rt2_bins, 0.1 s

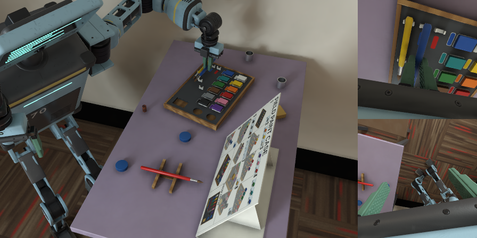R 404 -201 325, 0 0 -100, -52 -85 0, 110. L 248 659 62, -1 -1 -100, 96 27 -1, 10. Base. Camera 1124 -297 1060, -52 47 -71, 68 74 -1

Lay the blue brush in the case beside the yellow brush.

0 128 128 128 128 128 128 0 128 128 128 128 128 128 254 128 128 128
